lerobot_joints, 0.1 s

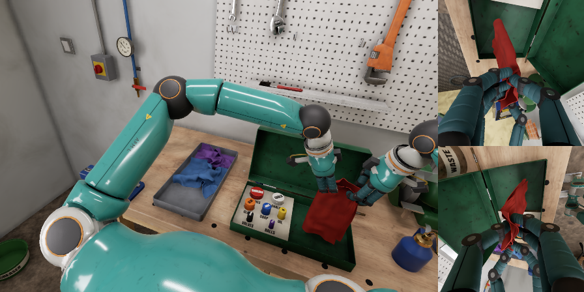R joints 102 111 -48 121 118 -87 -128, 400 -318 249, 32 18 -93, -94 16 -29, 0, tips 0 -6 143, 12 7 145, -12 7 145. L joints 152 21 -90 81 -64 57 92, 409 -254 250, 28 -42 -86, 96 6 28, 0, tips 0 6 143, 12 -6 145, -12 -6 144. Torso joints 427. Base. Camera -130 -84 665, 81 22 -55, 29 -95 5
{"right_j1.pos": 102.1, "right_j2.pos": 110.7, "right_j3.pos": -48.0, "right_j4.pos": 121.4, "right_j5.pos": 117.9, "right_j6.pos": -86.7, "right_j7.pos": -128.5, "right_grip.pos": 0, "right_thumb_x.pos": 0.0, "right_thumb_y.pos": -5.9, "right_thumb_z.pos": 142.8, "right_index_x.pos": 11.5, "right_index_y.pos": 7.2, "right_index_z.pos": 145.2, "right_middle_x.pos": -11.5, "right_middle_y.pos": 7.0, "right_middle_z.pos": 145.3, "left_j1.pos": 152.3, "left_j2.pos": 21.4, "left_j3.pos": -90.3, "left_j4.pos": 81.0, "left_j5.pos": -64.4, "left_j6.pos": 56.6, "left_j7.pos": 92.1, "left_grip.pos": 0, "left_thumb_x.pos": 0.0, "left_thumb_y.pos": 5.9, "left_thumb_z.pos": 142.8, "left_index_x.pos": 11.5, "left_index_y.pos": -5.7, "left_index_z.pos": 144.7, "left_middle_x.pos": -11.5, "left_middle_y.pos": -6.4, "left_middle_z.pos": 144.0, "t1.pos": 426.6, "forward.pos": 0.0, "left.pos": 0.0, "turn_left.pos": 0.0}

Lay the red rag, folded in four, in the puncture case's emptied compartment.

{"right_j1.pos": 101.2, "right_j2.pos": 111.9, "right_j3.pos": -48.7, "right_j4.pos": 122.1, "right_j5.pos": 117.8, "right_j6.pos": -85.2, "right_j7.pos": -129.4, "right_grip.pos": 0, "right_thumb_x.pos": 0.0, "right_thumb_y.pos": 8.0, "right_thumb_z.pos": 135.3, "right_index_x.pos": 11.5, "right_index_y.pos": -4.9, "right_index_z.pos": 139.4, "right_middle_x.pos": -11.5, "right_middle_y.pos": -5.4, "right_middle_z.pos": 139.8, "left_j1.pos": 152.2, "left_j2.pos": 20.9, "left_j3.pos": -90.7, "left_j4.pos": 81.5, "left_j5.pos": -64.9, "left_j6.pos": 55.7, "left_j7.pos": 92.9, "left_grip.pos": 0, "left_thumb_x.pos": 0.0, "left_thumb_y.pos": -8.5, "left_thumb_z.pos": 134.6, "left_index_x.pos": 11.5, "left_index_y.pos": 6.5, "left_index_z.pos": 138.8, "left_middle_x.pos": -11.5, "left_middle_y.pos": 3.5, "left_middle_z.pos": 139.5, "t1.pos": 426.6, "forward.pos": 0.0, "left.pos": 0.0, "turn_left.pos": 0.0}
